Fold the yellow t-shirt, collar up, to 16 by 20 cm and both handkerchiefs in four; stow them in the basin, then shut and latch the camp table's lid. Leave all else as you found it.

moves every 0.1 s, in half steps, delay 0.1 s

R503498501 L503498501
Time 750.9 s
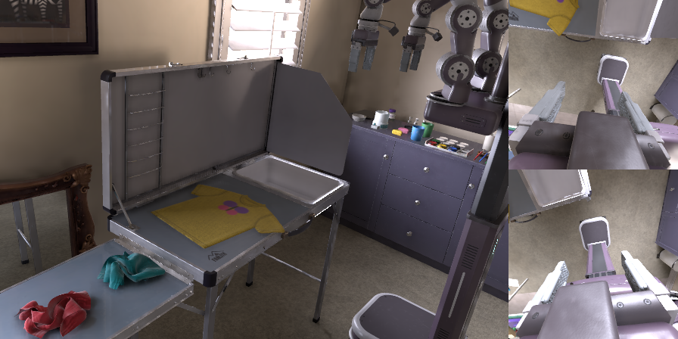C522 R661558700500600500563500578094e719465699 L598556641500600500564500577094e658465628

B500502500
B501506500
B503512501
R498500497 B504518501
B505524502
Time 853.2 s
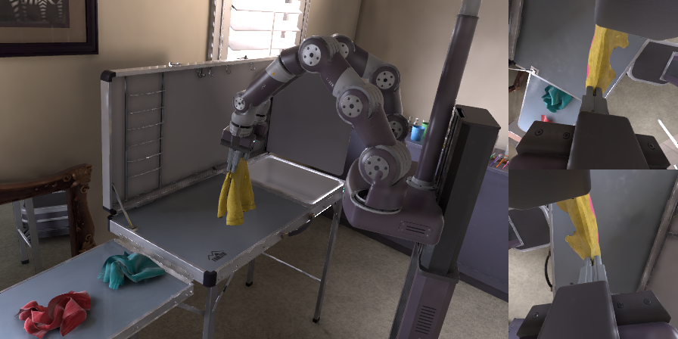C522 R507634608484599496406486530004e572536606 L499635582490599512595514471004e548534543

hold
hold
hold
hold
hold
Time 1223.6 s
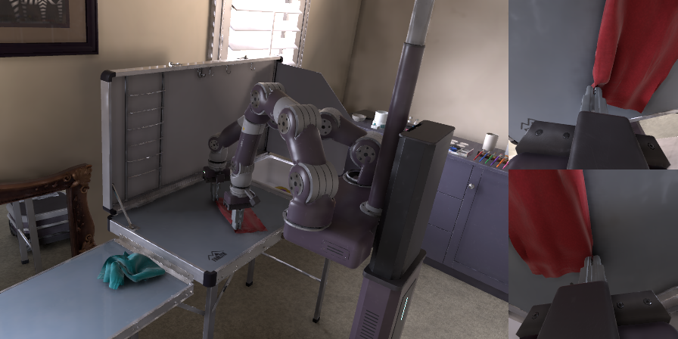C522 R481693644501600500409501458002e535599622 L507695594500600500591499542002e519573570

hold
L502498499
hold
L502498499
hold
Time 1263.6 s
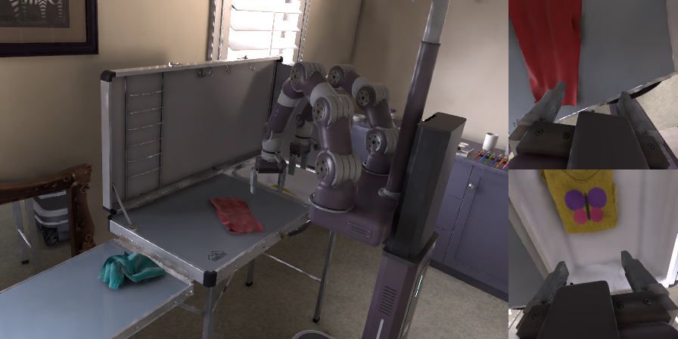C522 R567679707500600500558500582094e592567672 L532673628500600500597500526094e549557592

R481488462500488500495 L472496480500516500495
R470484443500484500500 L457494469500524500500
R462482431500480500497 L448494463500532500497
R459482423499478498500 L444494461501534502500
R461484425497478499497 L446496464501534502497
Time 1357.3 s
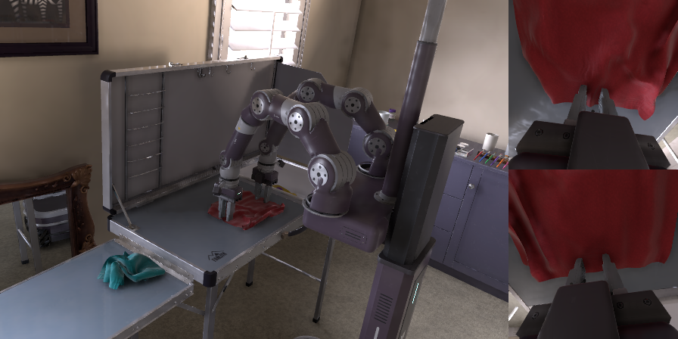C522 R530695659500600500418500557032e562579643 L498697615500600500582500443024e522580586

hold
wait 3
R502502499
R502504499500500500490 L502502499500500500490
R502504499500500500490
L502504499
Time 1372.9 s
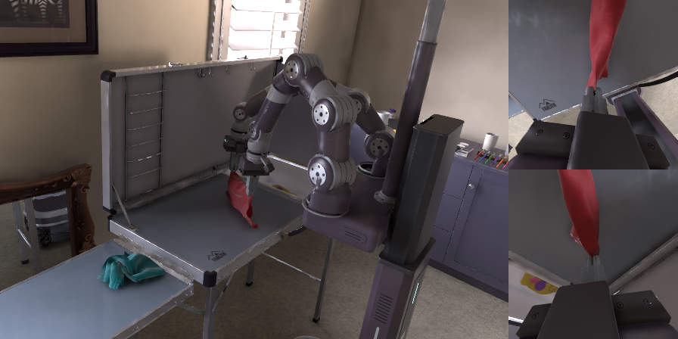C522 R500660653492600502404493472002e561567634 L517661602495600506596503528002e544547566

R532448519498516501500 L504450509501516502500
R533462516501518502500 L501464509499518503500
R533476516501520502500 L498480508499520503500
R533486513498522501500 L495488511501522502500
R533492513497526499500 L491492511499526503500
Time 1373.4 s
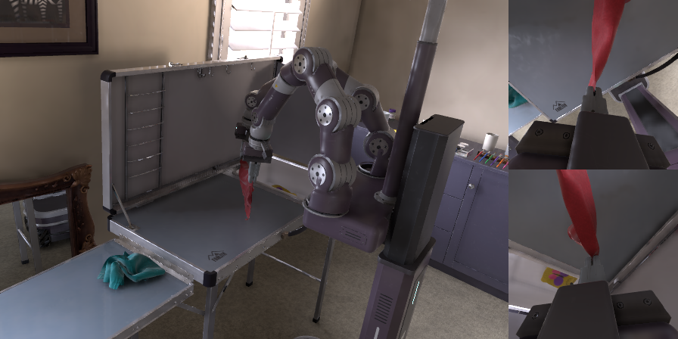C522 R509651658490599503401491490002e569558635 L517653605494600507599505510002e547543563

R533494513497528499500 L489494512499528503500
R536492514498528501500 L486494515499528503500
R537494511498526501500 L483494514499526503500
R536494509498526501500 L480494516499526503500
R536494509500528500500 L478494518498528504500
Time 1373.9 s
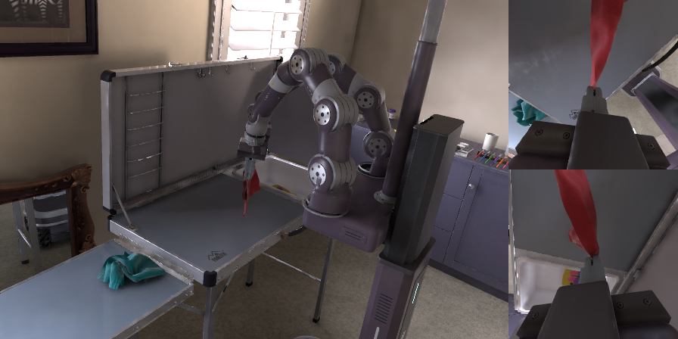C522 R518650661490599503402489515002e575554635 L512652609494600507599507484002e545545566

R534494511500528500500 L476494521498528504500
R533496509497528499500 L476496521499526503500
R531496506497526499500 L473496521499526503500
R529496504498526501500 L473496521499528503500
R527498501498528501500 L473498521499528503500
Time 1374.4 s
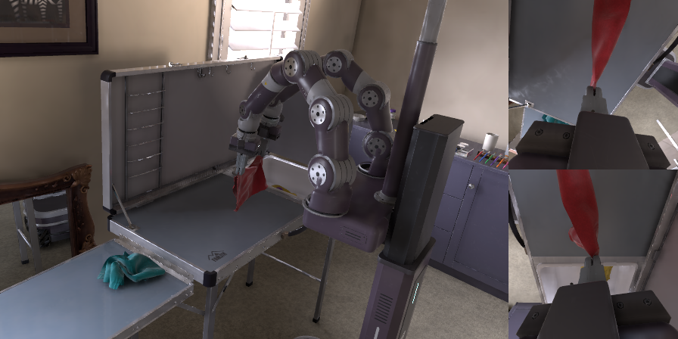C522 R526649664490599505409489540002e580550636 L505651615494600507591509459002e540547570

R523498499498528501500 L476498521501526504500
R520498498498528501500 L476498521501526504500
R519496496498526501500 L477498523501528504500
R519498492497526502500 L478498525501528504500
R516498491498526504500 L479498526501526504500
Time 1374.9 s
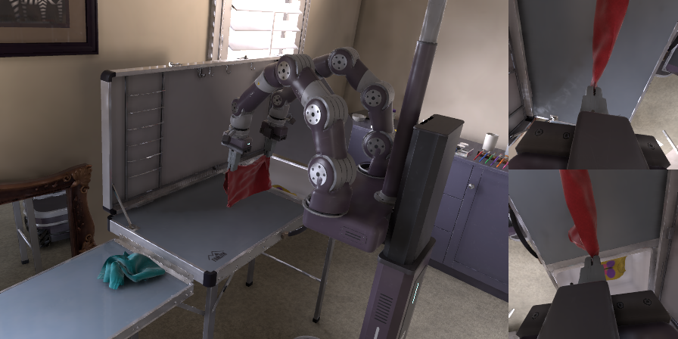C522 R531649663489599505423489563002e584548635 L498651622493599508577511437002e536551574

R518500490498526504500 L480498528501526504500
R516498491498526504500 L480498531502526506500
R516498491498528504500 L479500534502528506500
R516498491498528504500 L481500535501528504500
R516500491498526504500 L481500535501526504500
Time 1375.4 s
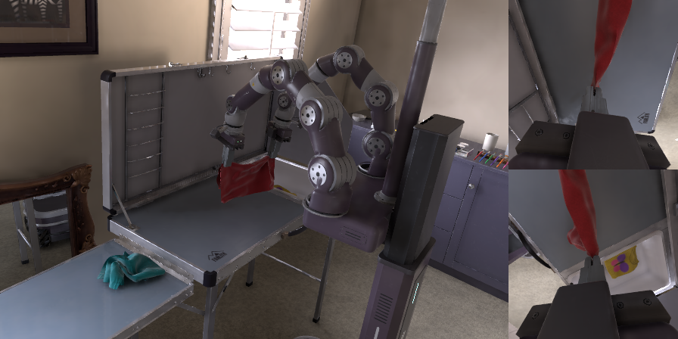C522 R536649661487599506442487580002e587546633 L492651631491599510558514420002e533556579

R512500492498526504500 L481500535502526506500
R510500493498526504500 L483500536502526506500
R510500493498528504500 L484498537502528506500
R507500495498528504500 L484500537502528506500
R505502497497526499500 L486500539502526506500
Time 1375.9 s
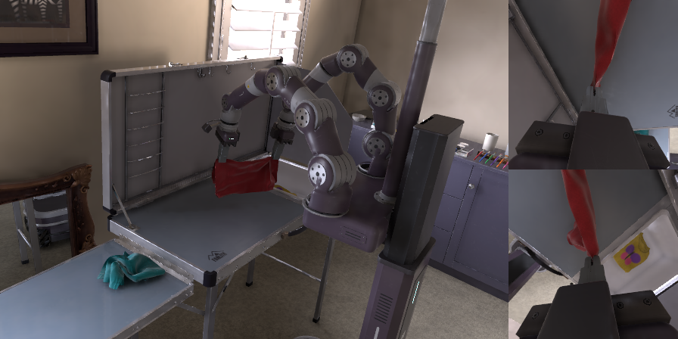C522 R538650660485598508465487593002e590545631 L488651642489599513535516408002e530562584

R502506496495524496500 L487502541502526506500
R501508494494526495500 L488502542503526508500
R501512494494526495500 L492502545503526508500
R502514496494526495500 L495502545503526508500
R502516496492526496500 L495504545503524508500
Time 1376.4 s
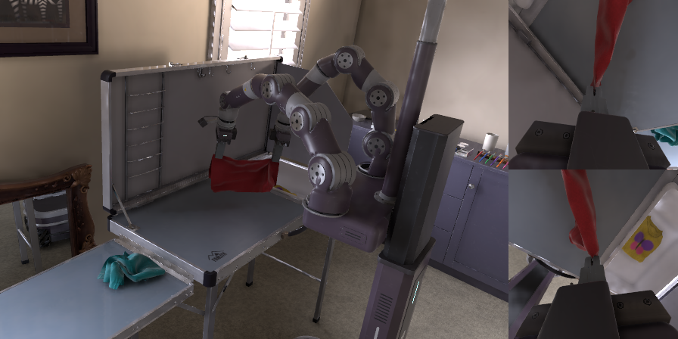C522 R538653659491599506488493599002e586547633 L485652654487598517510518402002e528570591

R499512496495520496500 L496504539502520506500
R499510496496514498500 L498502528503516505500
R501504497497508499500 L499498513
R502500496500504500500 L501496502
L502498499500500500500
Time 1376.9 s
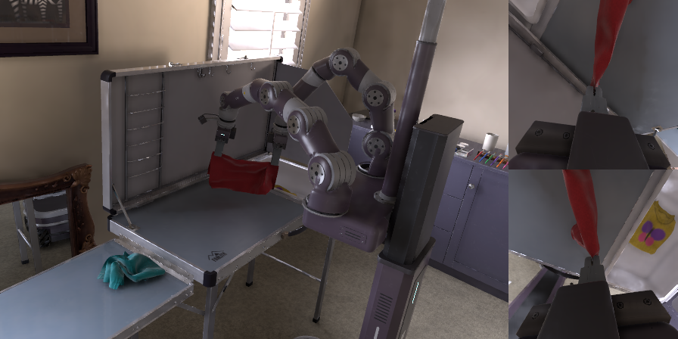C522 R538655659493600503500497600002e584548634 L484653661486597520498520402002e528575594

hold
hold
hold
R502498499
hold
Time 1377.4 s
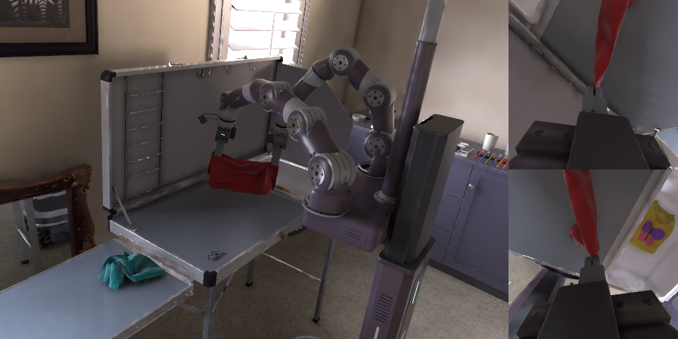C522 R538655659493600503500497600002e584548634 L484653661486597520498520402002e528575594

hold
hold
hold
hold
hold
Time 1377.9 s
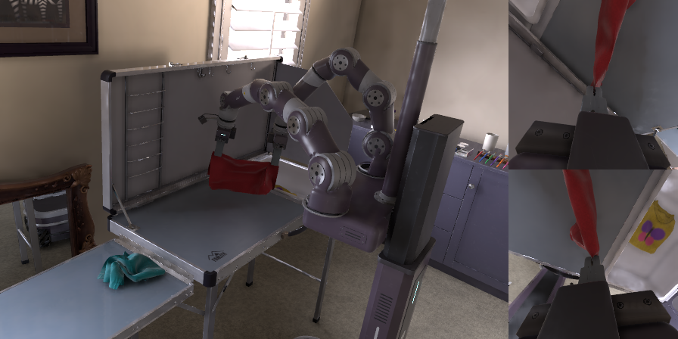C522 R538655659493600503500497600002e584548634 L484653661486597520498520402002e528575594

R501506497 L499504496
R501516494499500498500 L500512493
R500526490 L500520490499500498500
R500528486499500498500 L498522487
R499526484 L499522484499500498500
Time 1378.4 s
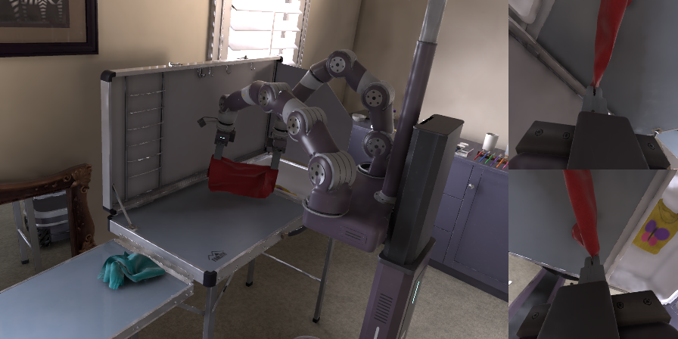C522 R538661657495600503500498600002e581551635 L484658659487597519498519402002e527576594

R500522483499500498500 L501520480
R502516479499498498500 L502516474497500499500
R503512476 L501512470496498498500
R501510473500498500500 L502510467
R500508471499496498500 L503510466497496499500
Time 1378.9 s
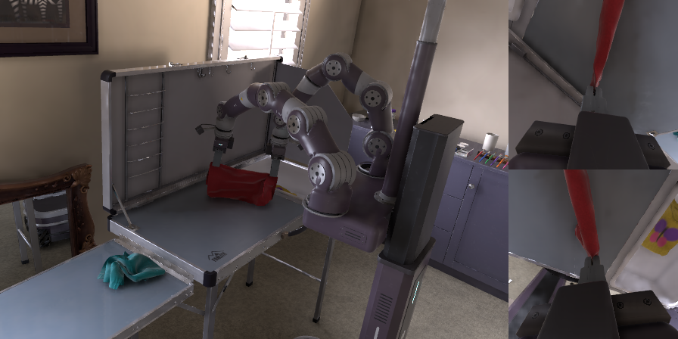C522 R538666652496600502499498600002e578553633 L483663653488598517500517401002e526575592

R501508473499496498500 L502510467496496498500
R502508474499496498500 L502514467
R503508476 L500514468498496497500
R501508477499496498500 L501514470
R502506479499496498500 L502516472496496498500
